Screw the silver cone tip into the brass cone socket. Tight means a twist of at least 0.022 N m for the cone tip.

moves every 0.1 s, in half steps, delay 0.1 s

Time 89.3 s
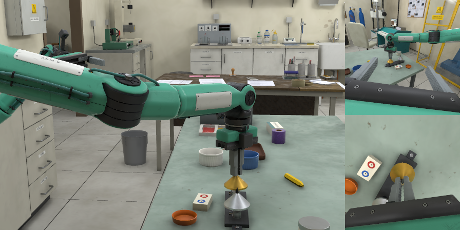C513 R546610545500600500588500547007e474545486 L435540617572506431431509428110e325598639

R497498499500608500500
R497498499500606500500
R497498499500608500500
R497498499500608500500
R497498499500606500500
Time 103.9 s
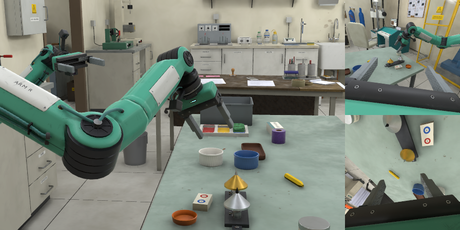C513 R532578540549585520416540536080e465559449 L435540617572506431431509428110e325598639

hold
hold
hold
hold
hold
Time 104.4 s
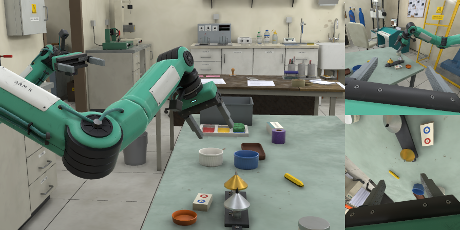C513 R532578540549585520416540536080e465559449 L435540617572506431431509428110e325598639

done
